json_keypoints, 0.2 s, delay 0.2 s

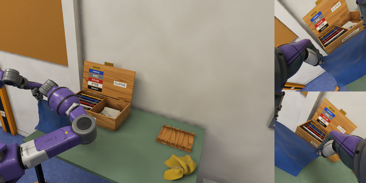R 556 -84 184, 12 1 -99, 99 7 12, 0, tips 15 41 125, 21 51 126, 4 47 125, -12 47 121. L 559 122 185, 12 -1 -99, -99 10 -12, 0, tips 15 -38 126, 22 -50 125, 5 -50 127, -12 -47 121. Base. Camera -161 -771 787, 83 31 -46, 38 -92 6
{"right": {"points": [541.6, -85.3, 303.4, 545.7, -85.0, 183.0, 565.5, -83.5, 185.3], "thumb": [15.0, 40.7, 124.6], "index": [21.1, 51.0, 125.9], "middle": [4.0, 47.3, 125.4], "ring": [-12.4, 47.0, 121.5]}, "left": {"points": [544.3, 122.7, 303.8, 548.8, 122.5, 183.5, 568.5, 120.6, 185.9], "thumb": [14.8, -37.6, 125.6], "index": [21.7, -49.7, 125.4], "middle": [4.6, -49.5, 126.8], "ring": [-12.4, -47.1, 121.5]}, "base": [0.0, 0.0, 0.000]}

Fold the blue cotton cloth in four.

{"right": {"points": [564.1, -86.1, 279.3, 572.4, -85.7, 159.1, 592.1, -84.2, 162.2], "thumb": [16.3, 54.0, 119.9], "index": [20.5, 41.9, 122.1], "middle": [4.4, 43.7, 123.6]}, "left": {"points": [567.2, 124.0, 279.7, 576.4, 123.6, 159.6, 596.1, 121.7, 162.8], "thumb": [16.4, -53.1, 120.7], "index": [20.7, -42.5, 123.0], "middle": [4.8, -43.7, 123.9], "ring": [-12.4, -47.0, 121.5]}}
